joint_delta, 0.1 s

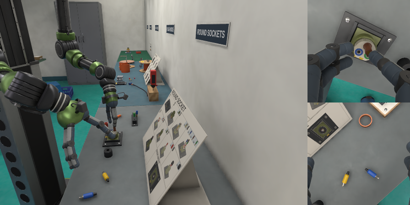R joints 26 -13 105 51 -72 62, 491 -308 200, 55 -12 -83, -30 -95 -6, 126, tips 0 -75 146, 12 74 147, -12 74 147. L joints -26 -14 95 22 -46 145, 378 45 95, 0 0 -100, 64 -77 0, 22, tips 0 23 148, 12 -16 147, -12 -16 146. Torso joints 840. Base. Camera 777 -728 531, -23 90 -37, 97 24 0

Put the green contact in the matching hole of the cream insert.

R500500499500501500500 L499500500498499502494t500494498i500500500m500500500 B500500500
